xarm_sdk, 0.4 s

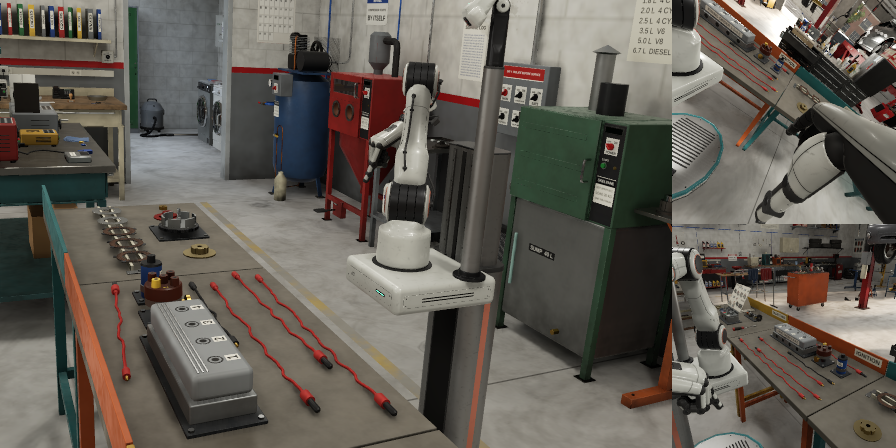R -118 -432 1155, 0 0 -100, 100 0 0, 97, tips 21 -16 175, 22 143 178, 9 62 105, -14 57 94, -30 55 85. Base. Camera 1074 1602 1622, -43 -86 -26, -90 43 6
arm.set_servo_cartesian([-117.5, -432.4, 1155.5, 179.9, -0.1, 90.0])
arm.set_gripper_position(605)
arm.move_thumb(21.4, -15.8, 175.2)
arm.move_index(21.8, 143.2, 177.9)
arm.move_middle(8.6, 61.8, 105.4)
arm.move_ring(-13.8, 56.8, 93.8)
arm.move_little(-30.5, 54.9, 85.0)
base.move(0.0, 0.0, 0.0)

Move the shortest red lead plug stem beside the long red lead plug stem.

arm.set_servo_cartesian([-71.3, -429.4, 1154.1, 179.9, -2.1, 89.9])
arm.set_gripper_position(514)
arm.move_thumb(21.4, -4.3, 176.3)
arm.move_index(21.8, 132.6, 177.3)
arm.move_middle(8.6, 61.8, 105.3)
arm.move_ring(-13.8, 56.9, 93.8)
arm.move_little(-30.2, 54.9, 84.8)
base.move(0.0, -0.1, 0.0)
